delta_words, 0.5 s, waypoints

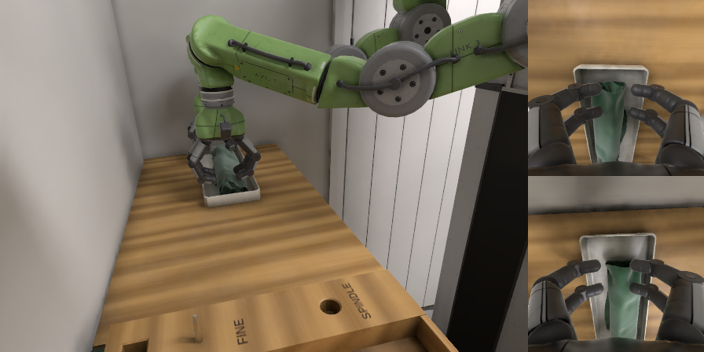R -134 276 836, -3 99 10, 98 1 21, 36, tips 19 -26 131, 18 26 130, -18 26 131, -18 -26 130. L -90 275 624, 0 100 0, -98 0 -21, 36, tips 18 26 131, 18 -26 130, -18 -26 131, -18 27 130. Base. Camera 314, -2 40 92, 100 5 0

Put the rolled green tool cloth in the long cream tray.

R right 24 up 62 away 6 tipaway 0 close 1t500500500i500500500m500500500r500500500 L right 25 up 61 away 6 tipaway 0 close 1t500500500i500500500m500500500r500500501 B500500500
